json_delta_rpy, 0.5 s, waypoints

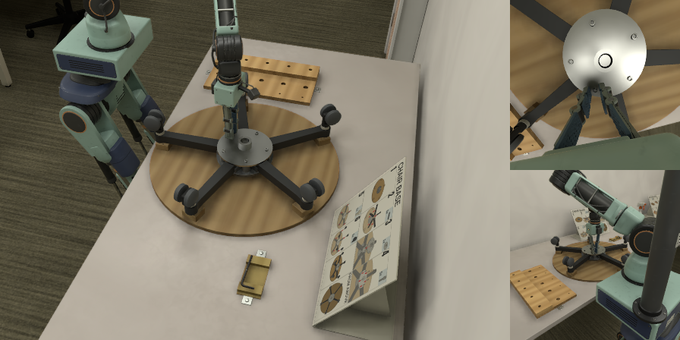R 482 -182 78, 0 1 -100, -9 -100 -1, 20. Base. Camera 845 -1361 1116, -17 69 -70, 97 25 1

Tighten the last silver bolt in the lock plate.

{"arm": {"position": {"x": -24.0, "y": 10.0, "z": 66.1}, "grip": 0.45}, "base": {"forward": 0.1, "left": 0.0, "turn_left": 0.0}}
